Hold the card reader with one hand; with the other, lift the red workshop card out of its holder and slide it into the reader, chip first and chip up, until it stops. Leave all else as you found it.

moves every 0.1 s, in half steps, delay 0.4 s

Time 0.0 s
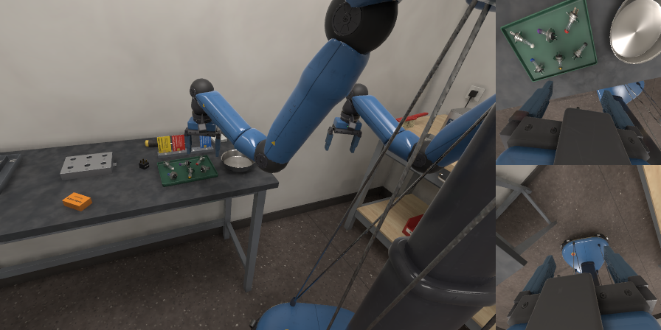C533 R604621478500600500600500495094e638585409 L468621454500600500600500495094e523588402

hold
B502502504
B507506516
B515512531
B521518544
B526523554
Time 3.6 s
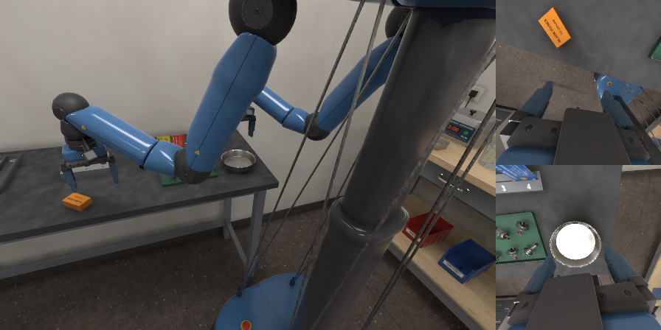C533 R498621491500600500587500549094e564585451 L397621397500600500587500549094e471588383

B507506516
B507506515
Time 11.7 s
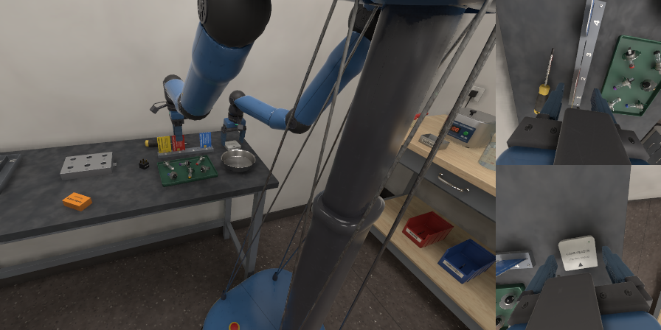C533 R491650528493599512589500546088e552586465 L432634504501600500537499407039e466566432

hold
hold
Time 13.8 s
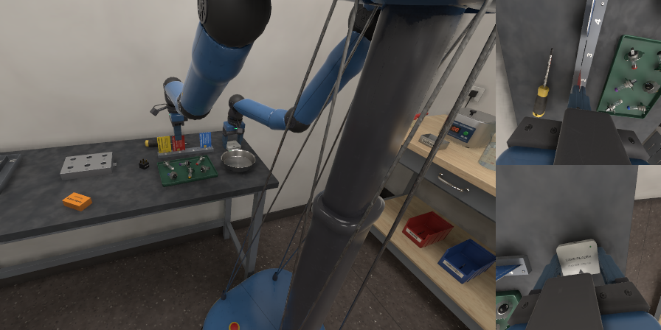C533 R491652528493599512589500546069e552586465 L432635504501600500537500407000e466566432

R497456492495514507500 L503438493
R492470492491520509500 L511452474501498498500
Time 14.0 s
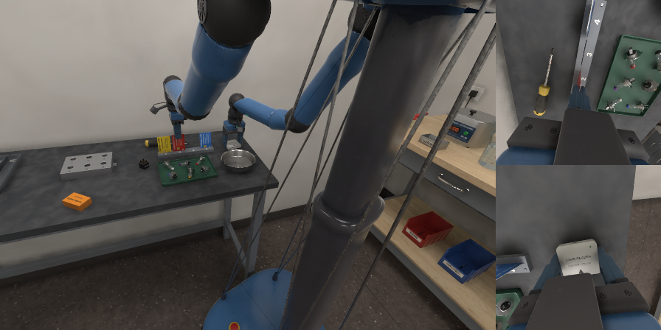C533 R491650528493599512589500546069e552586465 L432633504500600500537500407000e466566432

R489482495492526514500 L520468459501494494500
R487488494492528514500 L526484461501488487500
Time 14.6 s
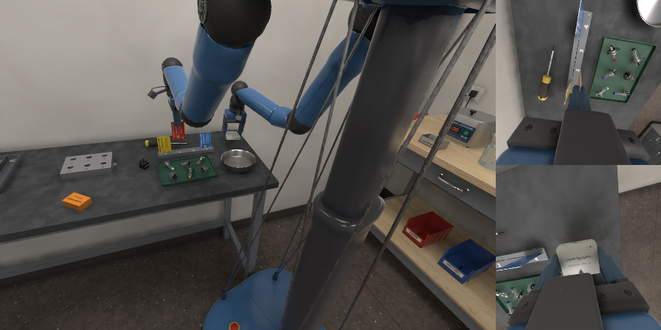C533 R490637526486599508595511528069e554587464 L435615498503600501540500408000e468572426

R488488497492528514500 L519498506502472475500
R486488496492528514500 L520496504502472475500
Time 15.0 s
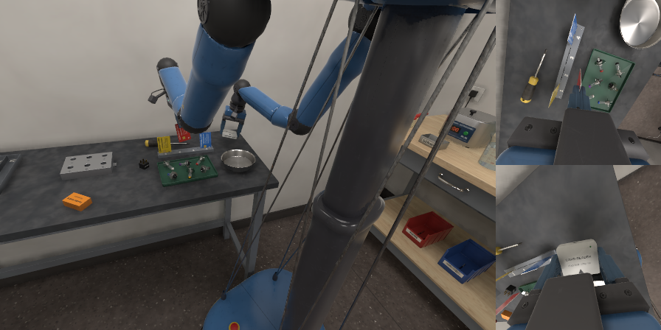C533 R487635525478597506597521508069e555587464 L440615495517598503553494415000e467573424

R489488495492528514500 L519498506503472473500
R488488497491528516500 L519496506502474475500
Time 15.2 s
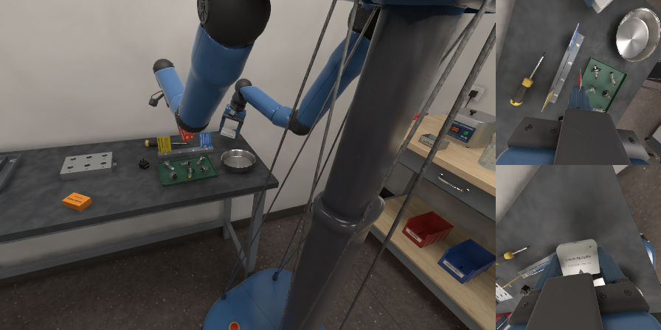C533 R486633525472596505596528493069e556588464 L442615496528596507563487423000e465573424

R487488499491528516500 L518496508502474475500
R488488497492528514500 L518496508502472475500
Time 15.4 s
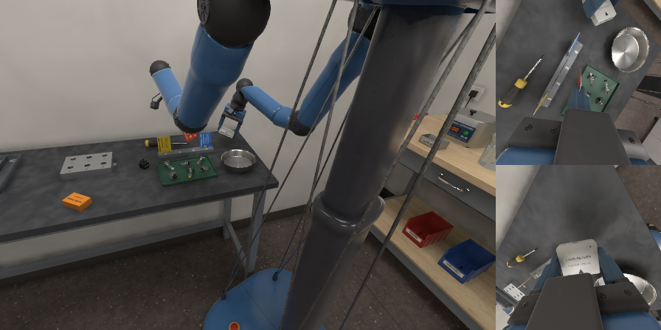C533 R484632524467594505592533481069e557588463 L445614497536592511570481431000e464573422

R488486497492528514500 L517496505502472475500
R488488497492528514500 L516496507502472475500
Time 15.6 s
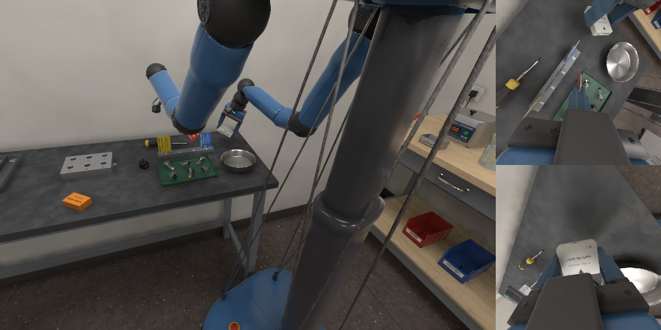C533 R483630524463593506588537470069e558589462 L447614498544588517574474438000e463574421

R488488497492530514500 L516494507502472475500
R488488497491530516500 L516496507504472476500
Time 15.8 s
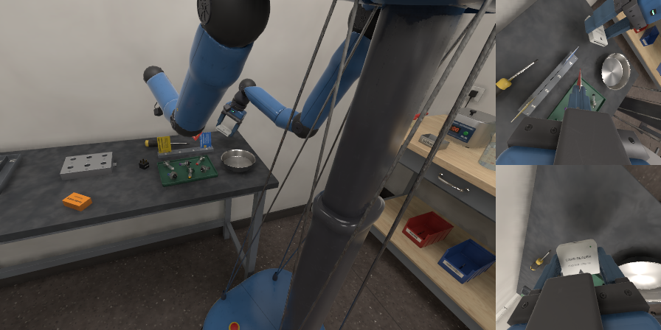C533 R481629524458591507582541459069e559589461 L449614499551583522578467446000e463575419

R490488498491528516500 L516496509504474476500
R490488498493524512500 L516496507503474473500
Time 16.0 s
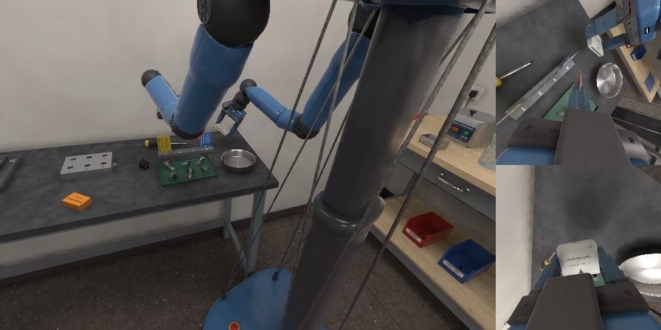C533 R480628523454589509574543449069e560590460 L451614499556578528579460454000e463576417

R492490499493522510500 L515494506503472473500
R494492499494516508500 L515494506502472475500
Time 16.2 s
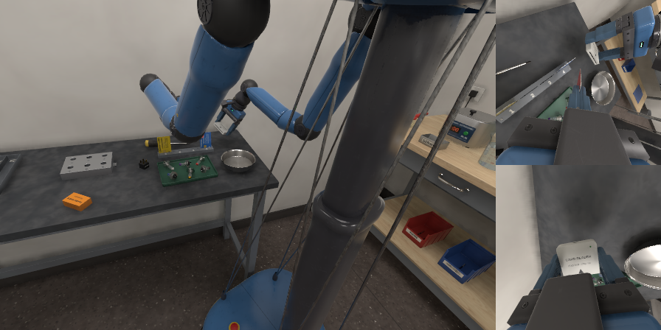C533 R479627523452587511568545442069e561590459 L452613500559574533580454461000e464577416

R496494498498510505500 L514494508502472475500
L512496507503474477500
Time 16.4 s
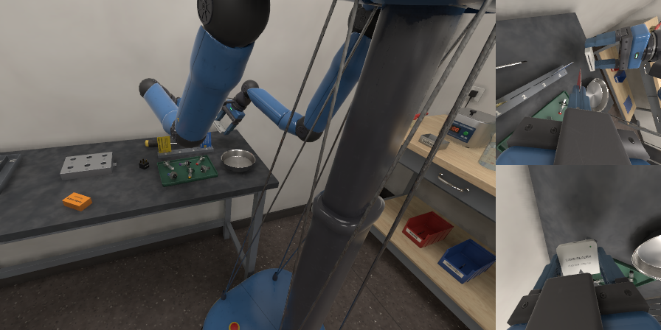C533 R478626523448584513558546433069e562591457 L454613501561568541579447468000e465579413

L510496507503478479500
L508496506503484484500
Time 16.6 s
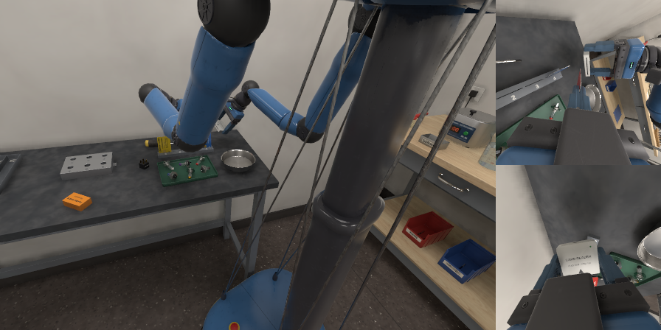C533 R477625523446582516549546426069e563591456 L456612502563559550575438478000e467582408

L505498502502490490500
L502500501500494496500
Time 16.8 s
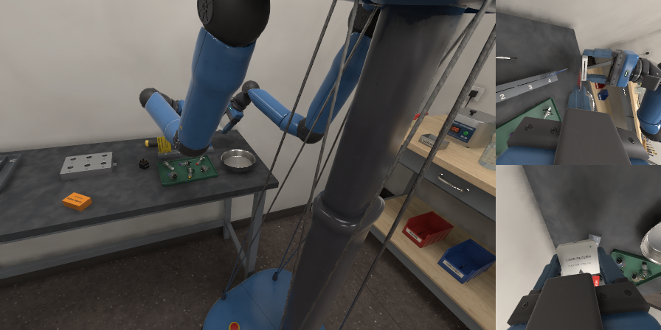C533 R476624523445582517546547424069e563591456 L457612503563554555572432484000e468583407

hold
hold
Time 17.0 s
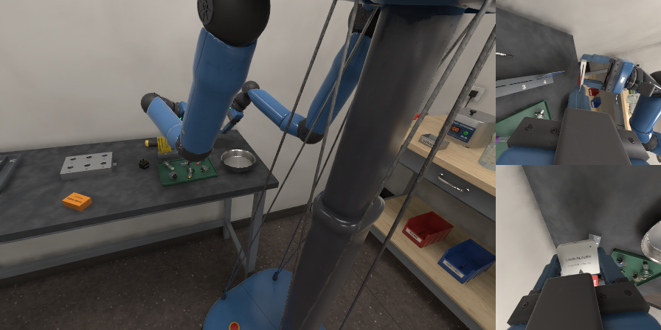C533 R476624522445582517546547424069e563591456 L458611504562547562566426490000e471586403

hold
L510500502
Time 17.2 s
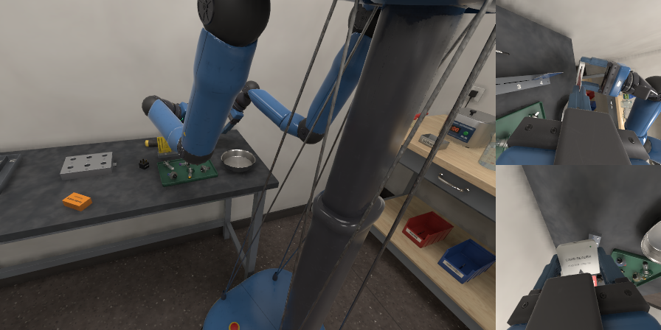C533 R476624523445582517546547424069e563591456 L459611504561545565564424492000e471586403

L515500506
L512500507502500501500
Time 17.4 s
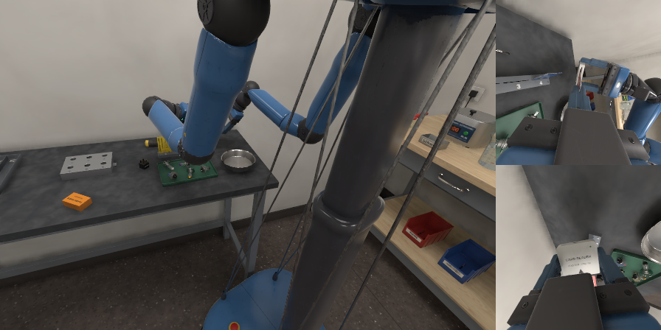C533 R476624523445582517546547424069e563591456 L459611504561545565564424493000e471586403

L508502506
L505502502
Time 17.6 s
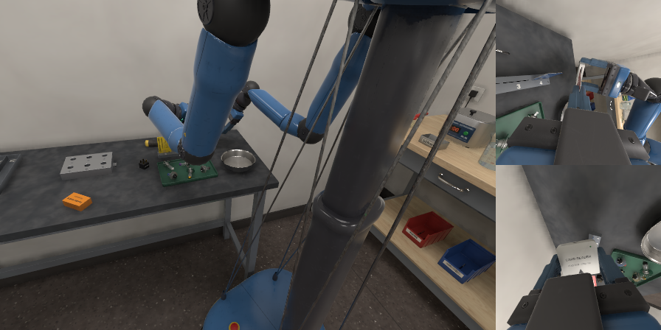C533 R476624523445582517546547424069e563591456 L459611504561545565564424493000e472586403

L504502502
hold
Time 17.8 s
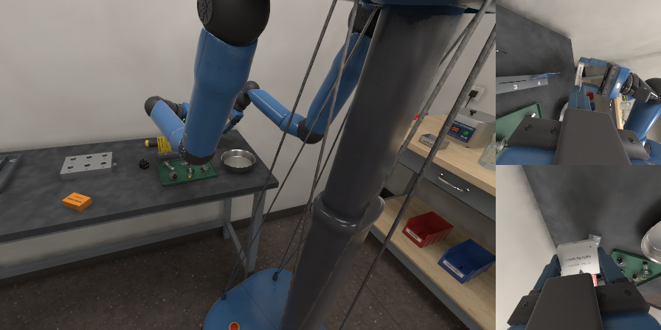C533 R476624523445582517546547424069e563591456 L461611505561545565565424492000e472586403

L499502502
L499504502
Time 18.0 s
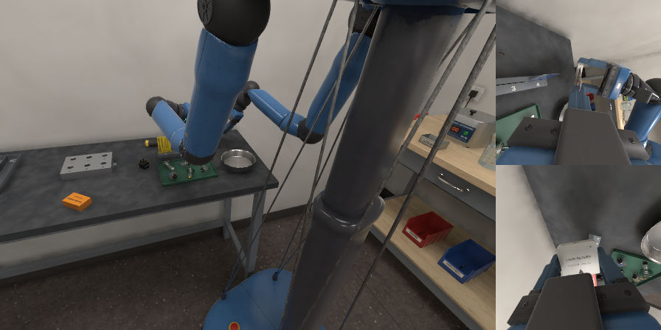C533 R476624523445582517546547424069e563591456 L461612506561545565565424492000e473586403

R500498500 L499504502
L501502503
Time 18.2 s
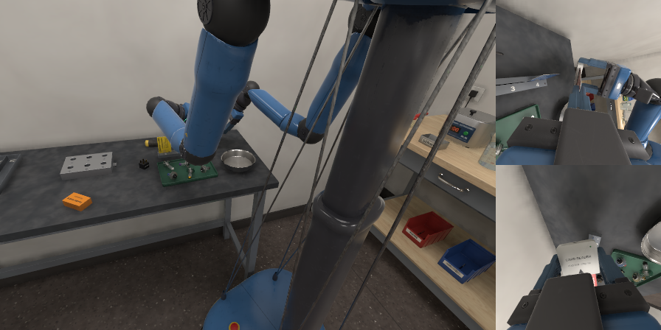C533 R476624523445582517546547424069e563591456 L462612506561545565565424492000e473586403

L503502503
L507502505
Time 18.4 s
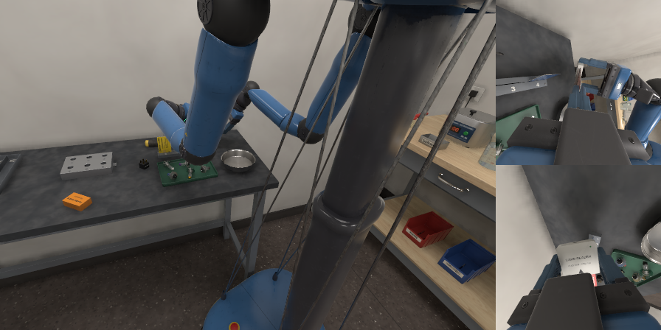C533 R476624523445582517546547424069e563591456 L461612506561545565565424492000e472586403

L507502505
hold
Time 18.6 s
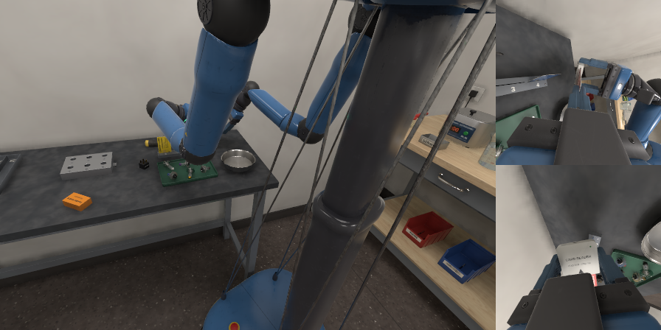C533 R476624523445582517546547424069e563591456 L462612506561545565564424492000e472586403

hold
hold
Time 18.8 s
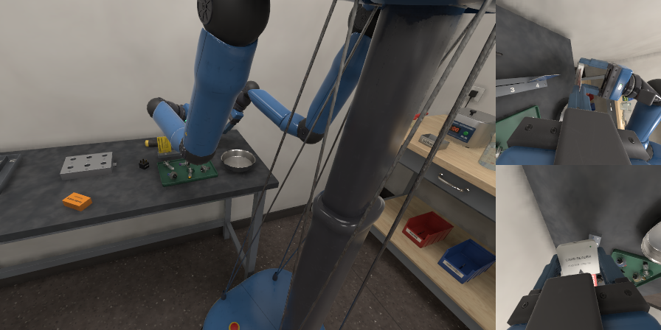C533 R476624523445582517546547424069e563591456 L462613507561545565564424492000e472586403

L507504505
L514508513
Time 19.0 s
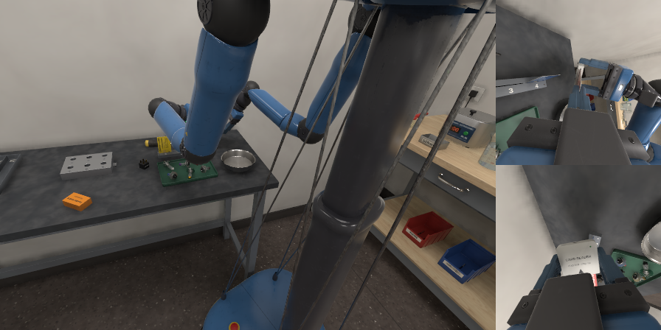C533 R476624523445582517546547424069e563591456 L463613507561545565565424492000e473586404

L518512519
L518512519
L518512519
